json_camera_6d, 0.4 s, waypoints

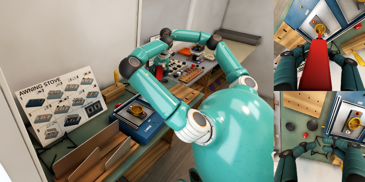R 165 -163 1238, -6 83 56, -36 50 -79, 13, tips 0 -16 130, 12 15 130, -12 14 131. L 130 -100 1087, -7 62 78, -99 3 -11, 35, tips 0 24 144, 12 -28 146, -12 -28 146. Base. Camera 752, 5 -83 -55
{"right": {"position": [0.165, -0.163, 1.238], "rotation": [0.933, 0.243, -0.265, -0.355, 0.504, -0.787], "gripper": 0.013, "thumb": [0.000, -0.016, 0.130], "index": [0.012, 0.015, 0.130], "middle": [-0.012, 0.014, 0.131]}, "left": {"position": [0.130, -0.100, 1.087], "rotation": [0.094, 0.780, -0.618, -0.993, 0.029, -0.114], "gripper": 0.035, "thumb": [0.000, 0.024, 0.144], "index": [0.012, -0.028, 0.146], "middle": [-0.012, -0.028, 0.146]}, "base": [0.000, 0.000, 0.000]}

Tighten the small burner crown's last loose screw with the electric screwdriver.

{"right": {"position": [0.165, -0.163, 1.238], "rotation": [0.933, 0.244, -0.264, -0.355, 0.505, -0.787], "gripper": 0.013, "thumb": [0.000, -0.015, 0.130], "index": [0.012, 0.015, 0.130], "middle": [-0.012, 0.015, 0.131]}, "left": {"position": [0.126, -0.099, 1.094], "rotation": [0.094, 0.780, -0.618, -0.993, 0.029, -0.114], "gripper": 0.020, "thumb": [0.000, -0.010, 0.128], "index": [0.012, 0.003, 0.135], "middle": [-0.012, 0.002, 0.135]}, "base": [0.000, 0.000, 0.000]}
